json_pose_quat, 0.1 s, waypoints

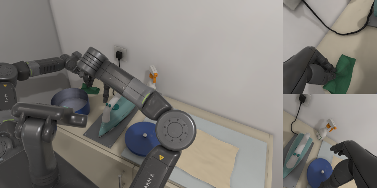R 429 82 298, 0 0 -100, 100 0 0, 96, tips 15 -12 123, 21 106 124, 4 106 125, -13 107 122, -28 104 102. L 606 454 23, -3 4 -100, -97 22 4, 0, tips 14 -37 126, 21 -49 125, 4 -48 126, -13 -47 121, -28 -49 109. Camera -12 -327 836, 62 41 -68, 58 -81 4
{"right": {"position": [0.429, 0.082, 0.298], "rotation": [0.000, 0.708, 0.707, -0.001], "gripper": 0.096, "thumb": [0.015, -0.012, 0.123], "index": [0.021, 0.106, 0.124], "middle": [0.004, 0.106, 0.125], "ring": [-0.013, 0.107, 0.122], "little": [-0.028, 0.104, 0.102]}, "left": {"position": [0.606, 0.454, 0.023], "rotation": [0.004, -0.624, 0.781, 0.026], "gripper": 0.000, "thumb": [0.014, -0.037, 0.126], "index": [0.021, -0.049, 0.125], "middle": [0.004, -0.048, 0.126], "ring": [-0.013, -0.047, 0.121], "little": [-0.028, -0.049, 0.109]}}

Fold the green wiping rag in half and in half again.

{"right": {"position": [0.429, 0.081, 0.298]}, "left": {"position": [0.624, 0.440, 0.036], "rotation": [-0.040, -0.637, 0.763, 0.105], "thumb": [0.016, -0.048, 0.123], "index": [0.021, -0.045, 0.124], "middle": [0.004, -0.045, 0.124], "ring": [-0.013, -0.048, 0.121], "little": [-0.028, -0.050, 0.109]}}
